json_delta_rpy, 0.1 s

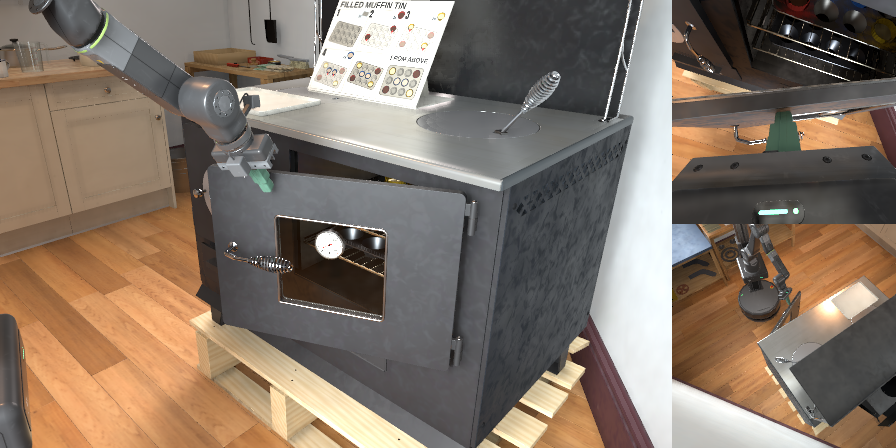R 640 181 936, 51 22 -83, 59 -79 15, 0. Base. Camera 249 -758 1294, 46 79 -40, 86 -51 0

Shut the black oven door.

{"arm": {"position": {"x": 13.4, "y": 13.1, "z": -2.0}, "rotation": {"roll": -0.9, "pitch": -1.7, "yaw": 2.6}}}
